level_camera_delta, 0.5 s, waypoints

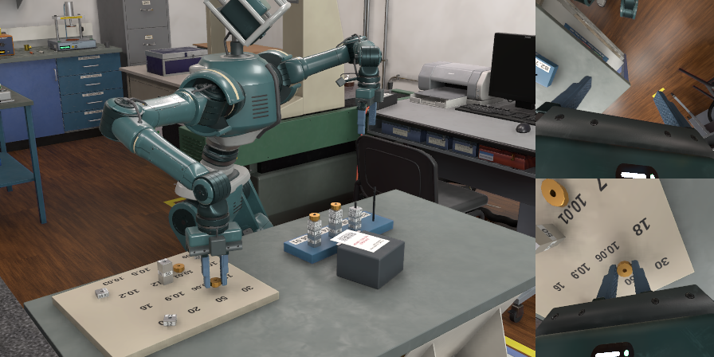R -121 635 1204, -1 100 0, 95 1 30, 25. L 297 469 1877, 0 100 0, 41 0 91, 110. Base. Camera 678, 0 32 95, 100 1 0

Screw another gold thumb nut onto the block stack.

R561442555501488500495 L500500500 B500500500
